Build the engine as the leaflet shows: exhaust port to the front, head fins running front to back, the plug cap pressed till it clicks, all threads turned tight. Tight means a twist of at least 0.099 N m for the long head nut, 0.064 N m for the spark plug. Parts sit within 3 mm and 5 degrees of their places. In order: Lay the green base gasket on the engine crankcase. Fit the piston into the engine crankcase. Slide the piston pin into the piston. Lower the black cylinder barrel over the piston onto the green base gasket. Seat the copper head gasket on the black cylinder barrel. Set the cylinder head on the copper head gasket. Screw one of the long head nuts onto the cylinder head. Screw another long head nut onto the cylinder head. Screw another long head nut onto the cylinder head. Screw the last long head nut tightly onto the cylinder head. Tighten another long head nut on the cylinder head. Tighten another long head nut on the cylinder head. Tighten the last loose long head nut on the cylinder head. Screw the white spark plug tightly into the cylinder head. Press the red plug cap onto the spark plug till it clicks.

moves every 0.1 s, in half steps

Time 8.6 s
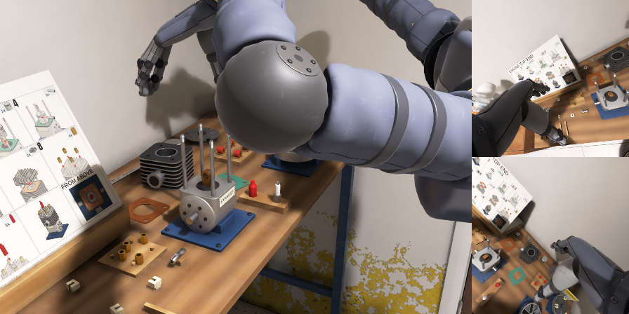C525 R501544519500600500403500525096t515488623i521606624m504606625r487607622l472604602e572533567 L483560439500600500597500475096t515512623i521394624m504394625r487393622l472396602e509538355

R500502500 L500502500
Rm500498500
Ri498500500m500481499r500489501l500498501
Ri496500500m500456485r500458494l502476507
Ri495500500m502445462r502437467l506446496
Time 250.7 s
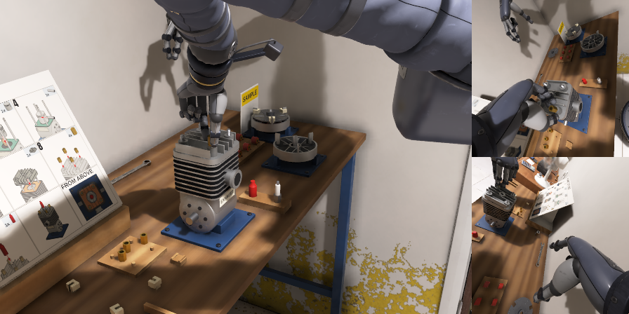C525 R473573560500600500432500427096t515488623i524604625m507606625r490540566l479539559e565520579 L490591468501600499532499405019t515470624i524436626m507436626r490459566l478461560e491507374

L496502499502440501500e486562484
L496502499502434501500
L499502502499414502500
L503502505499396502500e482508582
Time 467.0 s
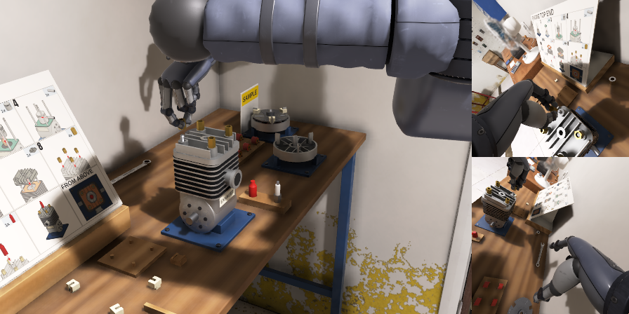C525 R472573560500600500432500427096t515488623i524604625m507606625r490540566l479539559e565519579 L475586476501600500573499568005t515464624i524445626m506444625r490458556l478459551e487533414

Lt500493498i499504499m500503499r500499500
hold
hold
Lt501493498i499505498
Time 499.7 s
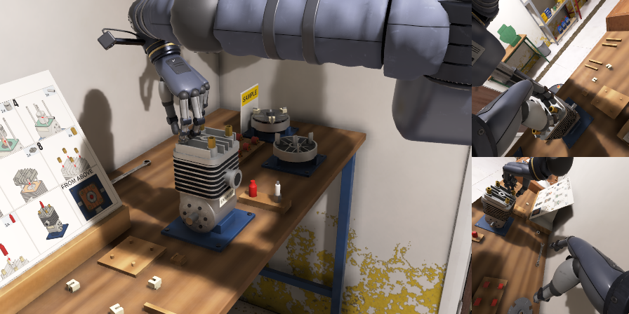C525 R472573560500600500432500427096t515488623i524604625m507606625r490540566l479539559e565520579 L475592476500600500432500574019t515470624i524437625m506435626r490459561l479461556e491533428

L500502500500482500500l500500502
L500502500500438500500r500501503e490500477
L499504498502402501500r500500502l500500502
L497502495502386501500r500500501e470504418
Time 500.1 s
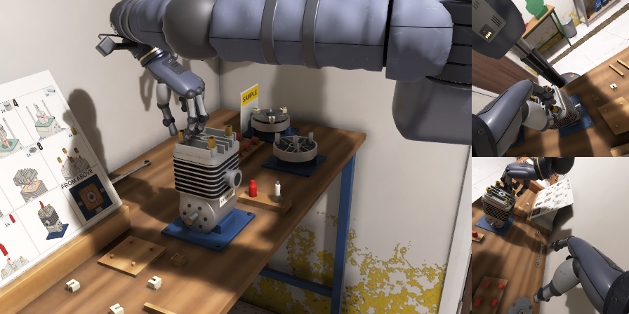C525 R472574560500600500432500427096t515488623i524604625m507606625r490540566l479539559e565520579 L475592476499600500405499531018t515470624i523437625m506436625r490460566l478461558e489535422

L499502496500384500500l501500502
L501500498501384498500e476496390
L502502499502384499500
L501500498502384501500
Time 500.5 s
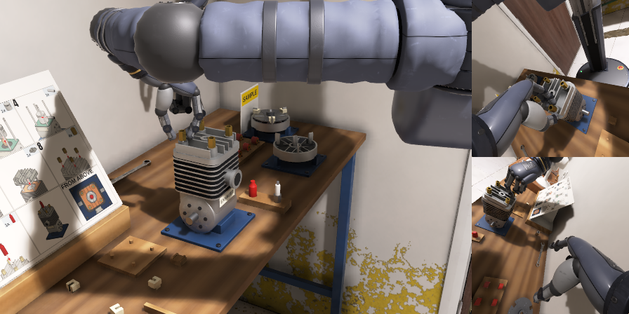C525 R472574560500600500432500427096t515488623i524604625m507606625r490540566l479539559e565521579 L474592476499600499414499449018t515470624i523437625m506436625r490460566l479461559e484535400

L501498498502386501500e501474387
L502500499502392499500
L502500499502400499500e511446428
L504502501502418501500
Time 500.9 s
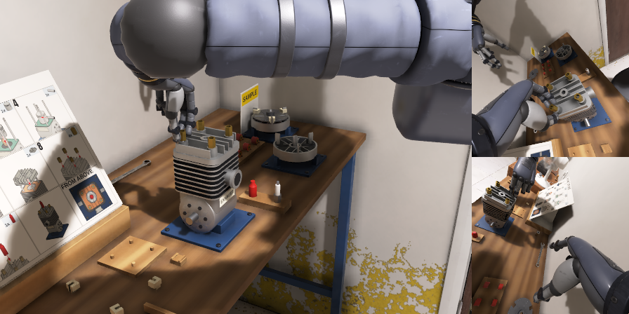C525 R472573560500600500432500427096t515488623i524604625m507606625r490540566l479539559e565520579 L474592475500600499474499403018t515470624i523437625m506436625r490460566l479461559e485528380

L503500503502436501500e511430482
L502502501502444501500e514416502
L500500500500446500500
L501500498500448500500e518420526
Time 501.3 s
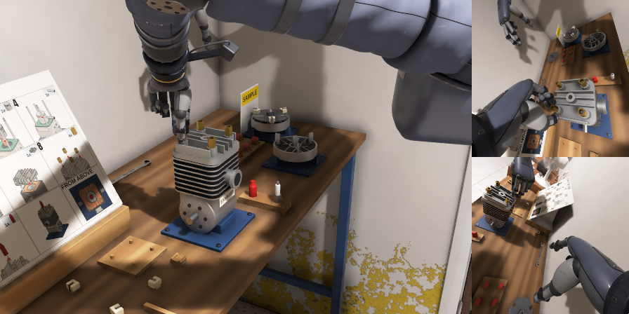C525 R472573560500600500432500427096t515488623i524604625m507606625r490540566l479539559e565520579 L475592475500600500516500401018t515470624i523437625m506436625r490460566l479461559e488512380

L502502499500452500500e512452518
L504502501501452498500e503490505
L500504500501452498500e494522492
L498504499500452500500e492532492
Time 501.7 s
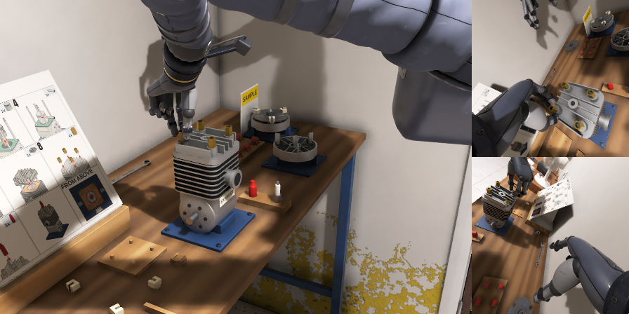C525 R472573560500600500432500427096t515488623i524604625m507606625r490540566l479539559e565520579 L475592475500600500549500413018t515470624i523437625m506436625r490460566l479461559e489509382

L498502499500438500500
L501500502500420500500
L503500503499406502500e494500562
L501502502499396502500
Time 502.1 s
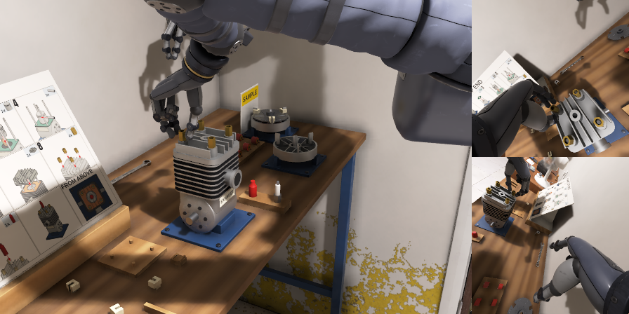C525 R472573560500600500432500427096t515488623i524604625m507606625r490540566l479539559e565520579 L475592475500600500590500456018t515470624i523437625m506436625r490460566l479461559e487513388

L501504502500388500500e500500599
L501504502498384499500
L501502502498384499500e510512600
L502504501498384499500
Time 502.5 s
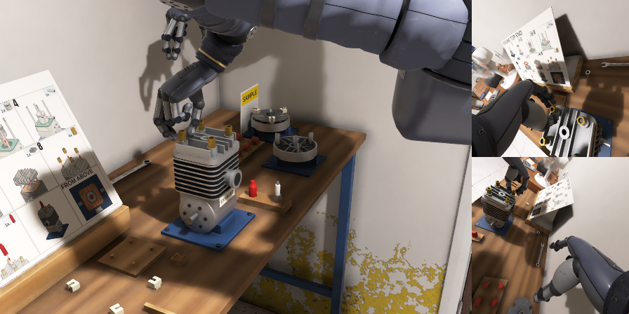C525 R472574560500600500432500427096t515488623i524604625m507606625r490540566l479539559e565520579 L475592476500600501592500539018t515470624i523437625m506436625r490460566l479461559e487516409

L502502501498402499500
L504502501499446498500
hold
L501502498500498500500
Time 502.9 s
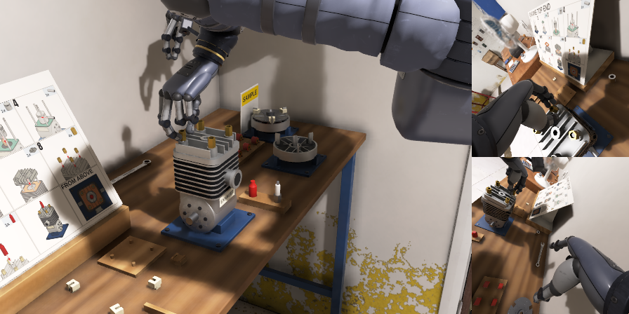C525 R472573560500600500432500427096t515488623i524604625m507606625r490540566l479539559e565520579 L475592476500600500573500568018t515470624i523437625m506436625r490460566l479461559e489520418

hold
hold
hold
Lm500501500
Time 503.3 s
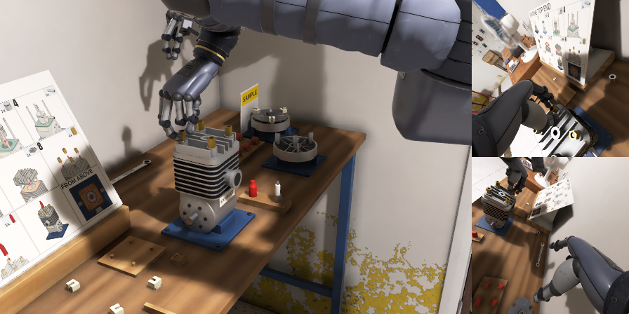C525 R472573560500600500432500427096t515488623i524604625m507606625r490540566l479539559e565520579 L475592476500600500573500568018t515470624i523437625m506436625r490460566l479461559e489520418

Lt500496500i500504500m500505500
L501502498
Lt500496500i500504500m500505500
Lt500496500i500505500m500505500
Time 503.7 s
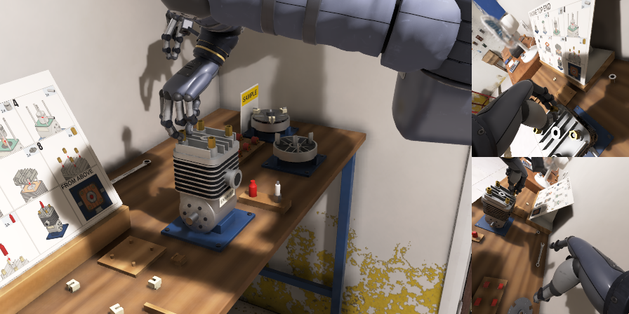C525 R472573560500600500432500427096t515488623i524604625m507606625r490540566l479539559e565520579 L475592476500600500573500568010t515467624i523441625m506441626r490460566l479461559e489520418

Lt500501500m500505500
Lm500506500
Lt500495498i500501499m500502498
Lt501488497i499503499m500502498r500500497l500500498
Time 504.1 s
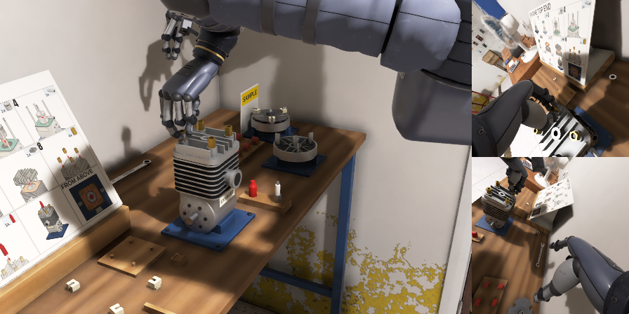C525 R472573560500600500432500427096t515488623i524604625m507606625r490540566l479539559e565520579 L475592476500600500573500568008t515467624i524443625m506444626r490460566l479461559e489520418

Li499503499m500502498
L500502500r500500497l501500497
L498502499500530500500t501491497i499504498m500504498r500500497e500478485
L497502497500576500500r500500497l501499498
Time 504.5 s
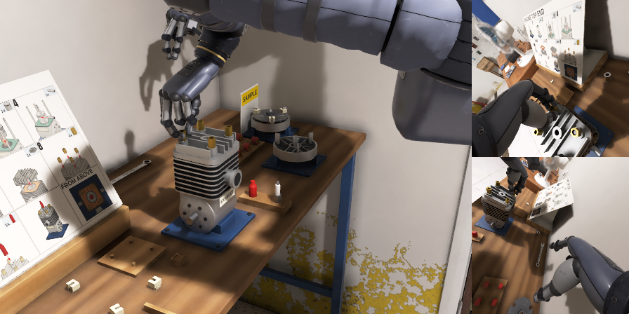C525 R472574560500600500432500427096t515488623i524604625m507606625r490540566l479539559e565520579 L475592476500600500583500555007t515465624i523443625m506444625r490460562l479461556e489519417

L499502498500606500500r500500497l500500498
L499502498502614501500t501490497i500505498r500500497l500500498e490472406
L499502498502614501500t500489497i499506498m500504498l500500498
L499502498500614500500t500488496i499507498r500499497l500499498e499484396
